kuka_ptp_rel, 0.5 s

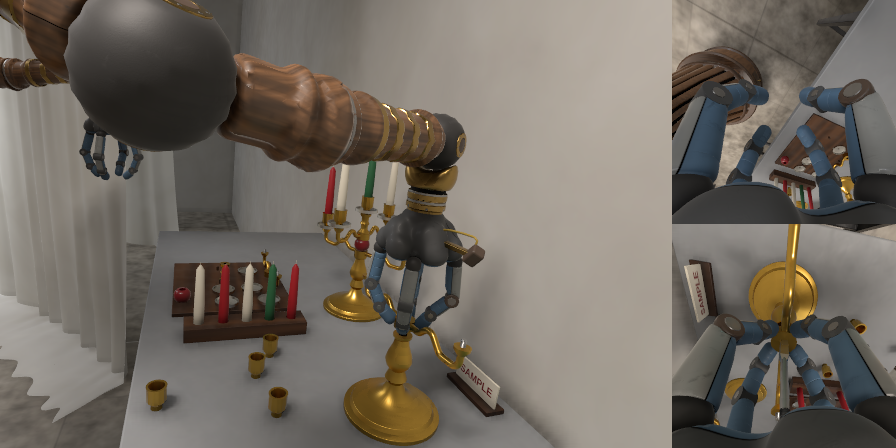R joints 77 64 -90 86 65 -89 -111, 625 -599 175, -1 0 -100, -50 87 1, 28, tips 0 -23 178, 23 2 178, -2 24 178, -24 -2 179. L joints 84 67 -100 132 66 -98 -83, 471 359 259, 0 0 -100, 66 75 0, 59, tips 0 40 179, 39 0 179, 0 -39 179, -39 0 179. Torso joints 466. Camera 93 -936 468, 69 68 -24, 71 -69 11

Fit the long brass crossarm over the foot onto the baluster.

R: PTP_REL {A1 -0.23, A2 -1.36, A3 0.57, A4 -0.91, A5 -1.34, A6 0.07, A7 6.01}
R: GRIP(12.9)
R: SET_middle({middle_x 1.1, middle_y 0.4, middle_z 0.4})
L: GRIP(59.3)
